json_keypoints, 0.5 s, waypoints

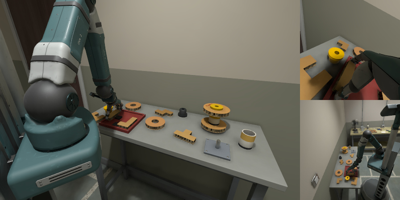R 293 367 32, -14 22 -97, 82 58 2, 96, tips 15 -13 122, 21 102 125, 5 102 125. Base. Camera 113 -414 439, 45 81 -38, 87 -49 -1
{"arm": {"points": [309.4, 340.6, 148.2, 245.5, 333.8, 31.4, 340.2, 400.7, 33.3], "thumb": [14.8, -12.9, 122.4], "index": [21.4, 102.4, 125.1], "middle": [5.0, 101.7, 125.5]}, "base": [0.0, 0.0, 0.000]}

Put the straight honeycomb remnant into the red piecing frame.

{"arm": {"points": [310.6, 341.0, 156.6, 251.6, 335.6, 39.6, 337.7, 396.9, 41.0], "thumb": [15.9, 3.1, 125.3], "index": [20.1, 87.5, 128.8], "middle": [4.1, 92.1, 125.3]}}
